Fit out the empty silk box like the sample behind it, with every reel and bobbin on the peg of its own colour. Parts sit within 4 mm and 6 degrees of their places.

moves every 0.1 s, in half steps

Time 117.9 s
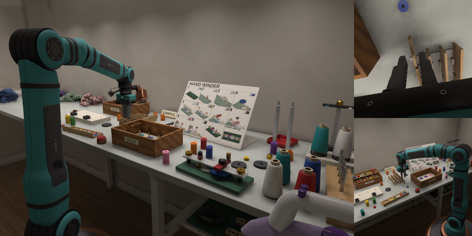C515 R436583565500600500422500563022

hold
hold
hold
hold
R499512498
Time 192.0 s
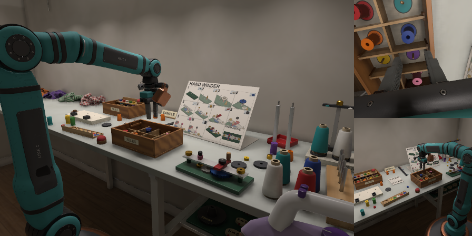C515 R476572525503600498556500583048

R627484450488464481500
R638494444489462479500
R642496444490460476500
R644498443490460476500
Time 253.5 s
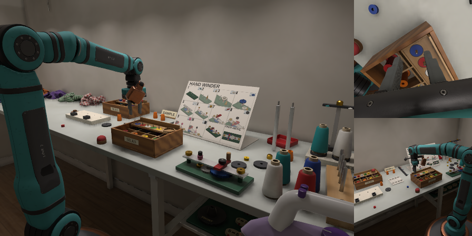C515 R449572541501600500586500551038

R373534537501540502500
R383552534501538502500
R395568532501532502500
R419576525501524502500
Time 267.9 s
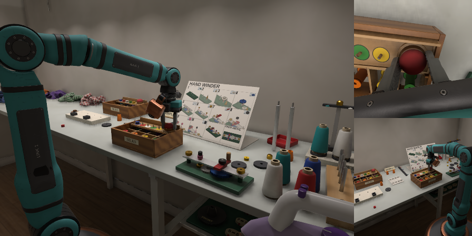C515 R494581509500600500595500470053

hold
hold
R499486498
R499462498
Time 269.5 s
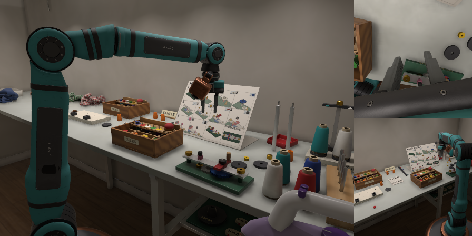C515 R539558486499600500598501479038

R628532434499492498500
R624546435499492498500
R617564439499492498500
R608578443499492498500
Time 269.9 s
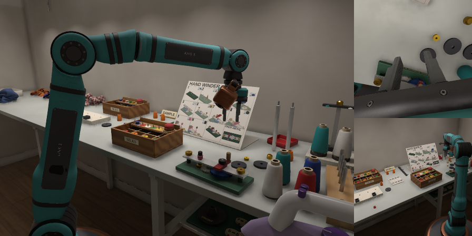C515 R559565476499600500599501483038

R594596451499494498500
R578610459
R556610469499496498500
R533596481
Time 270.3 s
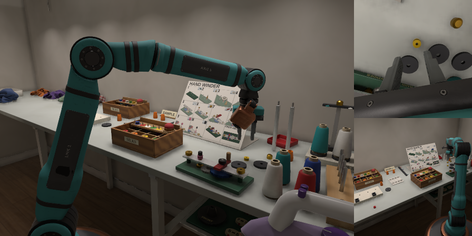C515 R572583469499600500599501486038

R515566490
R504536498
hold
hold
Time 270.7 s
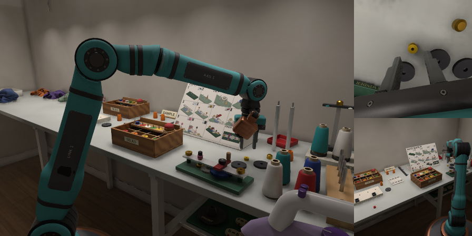C515 R573589469500600500599500486038

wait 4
R496496502
hold
hold
R496512502
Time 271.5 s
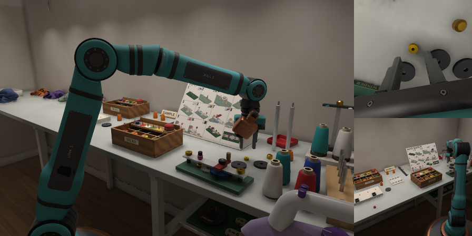C515 R573589469500600500599500486038

R496530502
R496548502
R498552501
R498548501
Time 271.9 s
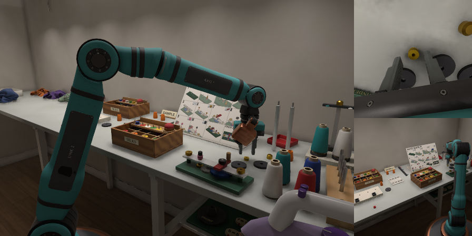C515 R573597469500600500599500486038

R498538501
R498526501
R498516501
hold
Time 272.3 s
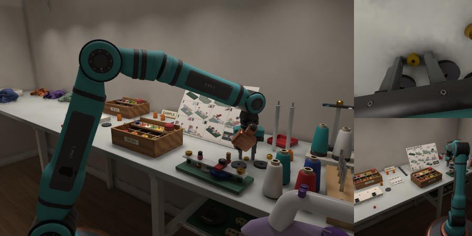C515 R573602469500600500599500486038

hold
hold
R498496501500500500462
hold
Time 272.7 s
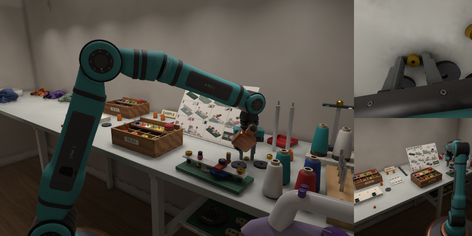C515 R573602469500600500599500486022

hold
hold
R496484500
R494460501
R481428507500496500500
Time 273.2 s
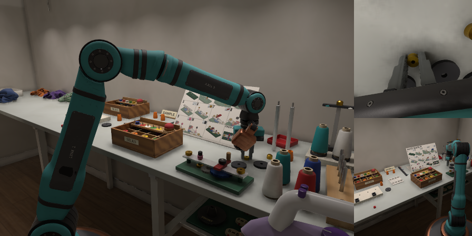C515 R573600469500600500599500486020

R464398518500490500500
R441384530500482500500
R422382541500474500500
R403396548500468500500
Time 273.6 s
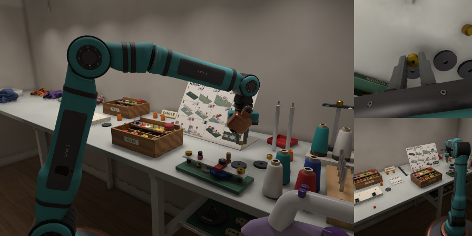C515 R566583473500600500600500494020

R392412557500464500500
R381428562500462500500
R376442565501460502500
R371456565501458502500
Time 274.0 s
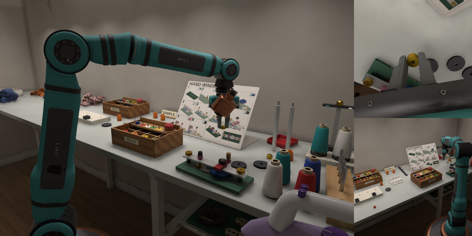C515 R548571483500600499599500515020

R368470566501456502500
R366480567501456502500
R364488568502456499500
R364494568502456499500
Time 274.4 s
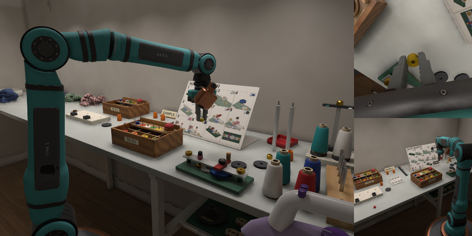C515 R529567492500600499593500536020

R365498570502456499500
R365500570501456502500
R365502570501456502500
R366508567501456502500
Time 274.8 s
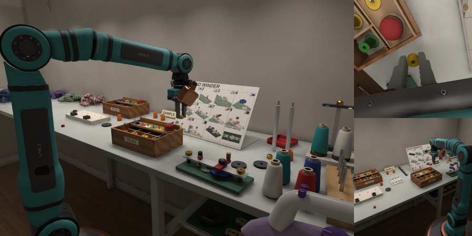C515 R505567505501600500580500560020

R368516566501456502500
R382524559501462502500
R409530546501470502500
R441526530501482502500
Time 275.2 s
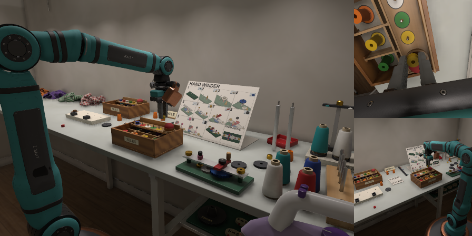C515 R486571515500600499565500576020

R470516515
hold
hold
hold
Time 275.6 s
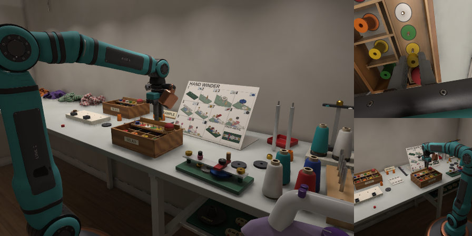C515 R482573517500600500562500579020

R499498498
hold
hold
R498498496
R500500496
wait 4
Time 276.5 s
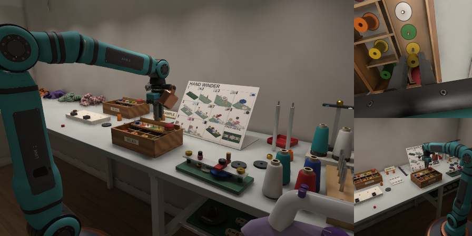C515 R482573517500600500562500578020

R497512499
R497526499
R497536499500498500500
R497534499
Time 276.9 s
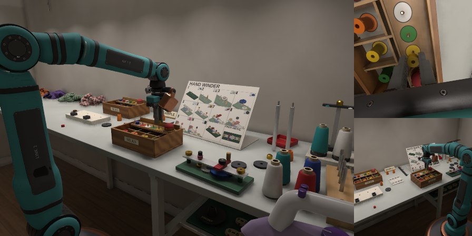C515 R482577517500600500562500579020

R497530499
R497524499
R499522498
R499518498
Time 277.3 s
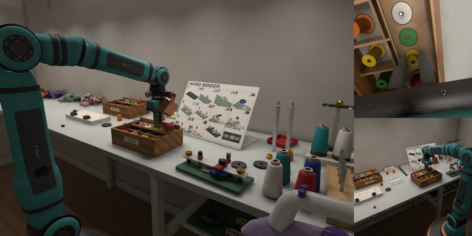C515 R482582517500600500561500579020

R499514498
R499508498
hold
hold
hold
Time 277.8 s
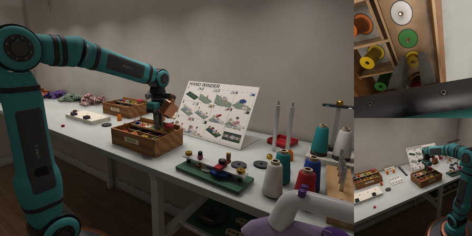C515 R482583517500600500561500579020

R499498498500500500510
R499498498500500500509
hold
hold
R496486500
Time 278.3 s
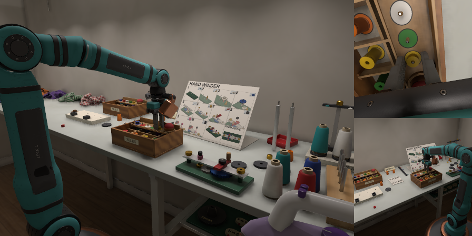C515 R482584517500600500561501579029

R490464503
R471442513
R439430526
R409436541500500500510
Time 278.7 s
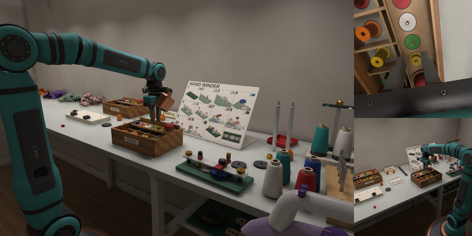C515 R478577519500600500561500579029

R386454553
R373472559
R367488560
R365494561
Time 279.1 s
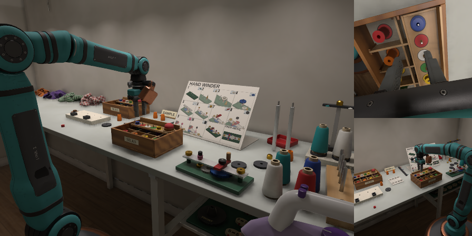C515 R457570529500600499561500579039

R365498561
R365500561
R365500561
R365500561
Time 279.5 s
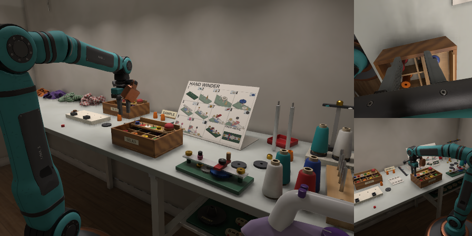C515 R436570539500600499561500579039

R366500563
R366500563
R366500563
R365498561
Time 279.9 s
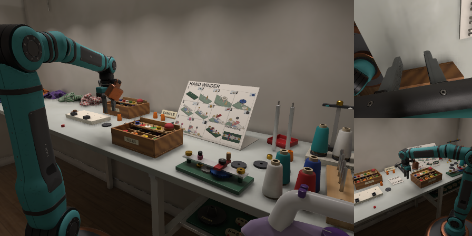C515 R415570549501600499561500579039

R365500561
R365500561
R365500561
R365500561
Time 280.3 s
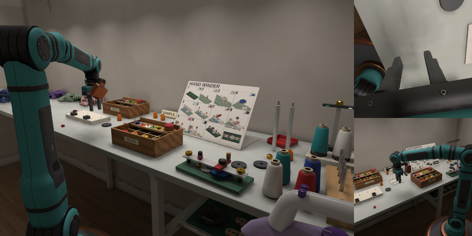C515 R393571560500600499561500579039

R365500561
R365504561
R366508563
R366514563
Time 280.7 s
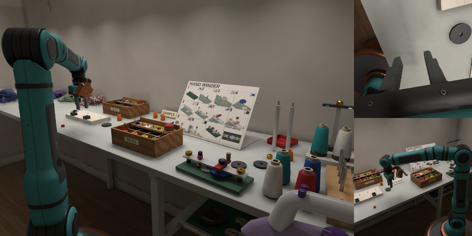C515 R375571569500600499561500579039

R368520562
R367526560
R370534558
R374546557
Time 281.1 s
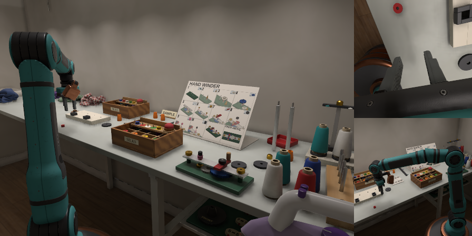C515 R351576580500600499561500579039

R382560555
R403568544
R432568530
R462552514
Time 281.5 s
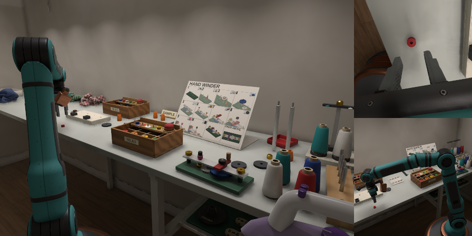C515 R336586587500600499561500579039

R482532505
hold
hold
hold
hold
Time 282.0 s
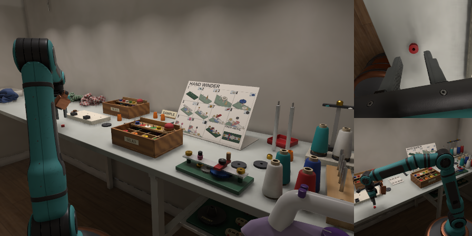C515 R335589588500600500561501579039

R500514500
R500530500
R500548500
R502552499
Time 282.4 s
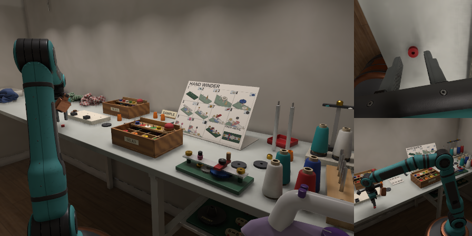C515 R335595588500600500561501579039

R501548497
R501538497
R499524498
R499514498
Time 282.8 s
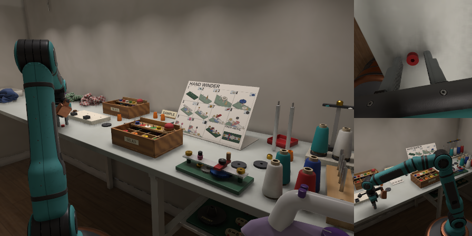C515 R335601588500600500561501579039

R499506498
hold
hold
R499498498502500499462
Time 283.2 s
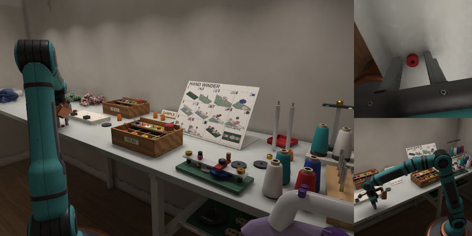C515 R335602588500600500561501579039

hold
hold
hold
R503484496
R504462496
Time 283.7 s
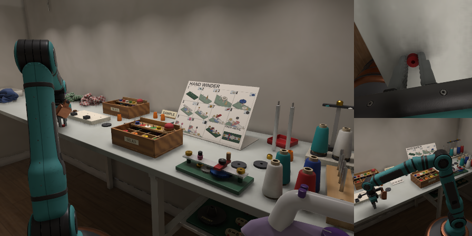C515 R335602588500600500561500579020

R517432489
R538406481
R563396469
R586398461
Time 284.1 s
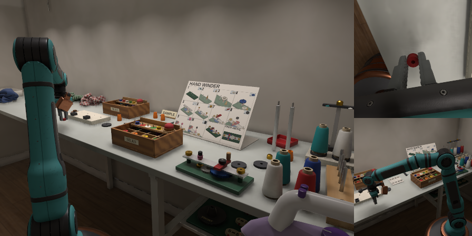C515 R338592587500600500561500579020

R602410453
R613426450
R621440446
R624452444
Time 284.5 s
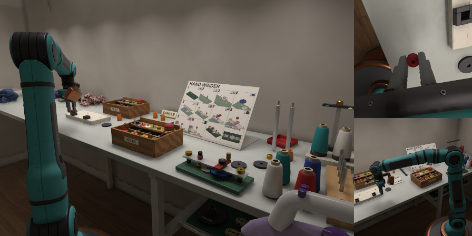C515 R357577579499600500561500579020

R628462443
R630470442
R631480441
R633488440
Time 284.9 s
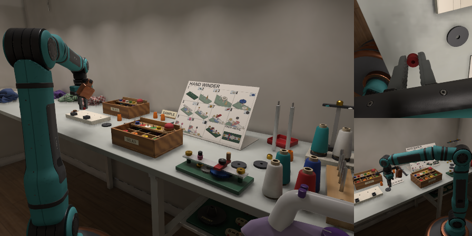C515 R378571570499600500561500579020

R633494440
R633498440
R633498440
R633498440
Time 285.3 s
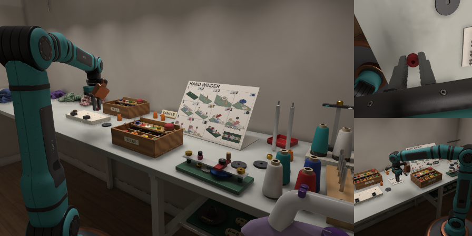C515 R399571560499600500561500579020

R633498440
R633500440
R635500439
R636500441
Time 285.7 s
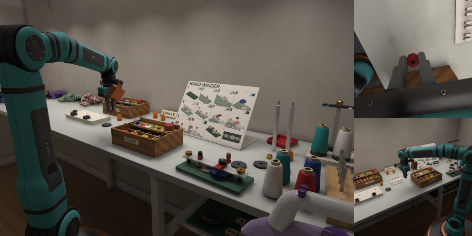C515 R421571551499600500561500579020

R634500442
R634502442
R633504440
R633504440
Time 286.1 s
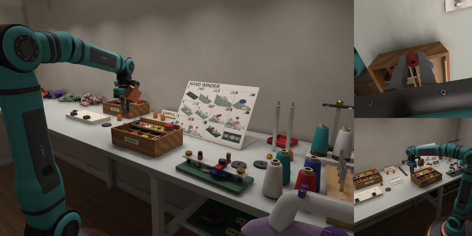C515 R442571541499600501561500579020

R619506447
R597506458
R566506471
R537504484
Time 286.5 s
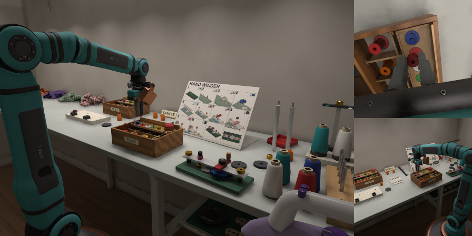C515 R458572535499600501561500579020

hold
hold
hold
R499514498
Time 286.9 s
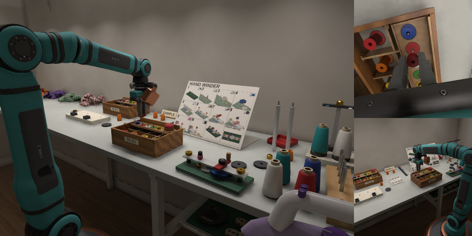C515 R461573533500600500561500579020

R499528498
R497536499
R497536499
R496530497
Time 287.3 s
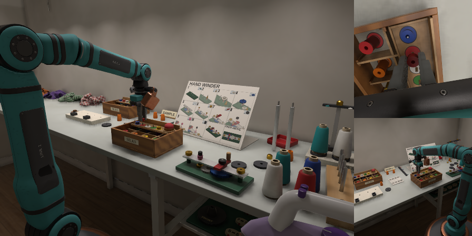C515 R461579533500600500561500579020

R499526498
R499522498
R499518498
R499512498
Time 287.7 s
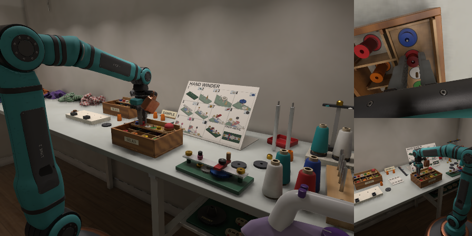C515 R461583533500600500561500579020

R499508498
hold
hold
hold
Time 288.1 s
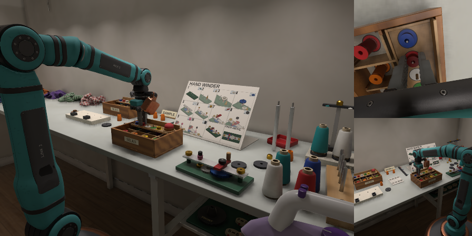C515 R461584533500600500561500579020

R499498498500500500510
R499498498500500500509
hold
hold
R501494497
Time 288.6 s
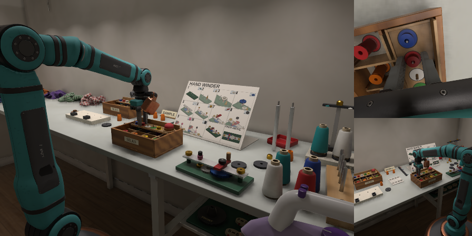C515 R461584533500600500561500579029

R502474495
R511450490500496500500
R532426475500486500500
R559416457500474500510
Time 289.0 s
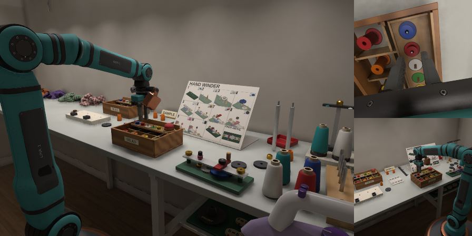C515 R464576531500600500558500581029

R588424438500464500500
R604444426500456500500
R614468420499452498500
R619486416499450498500
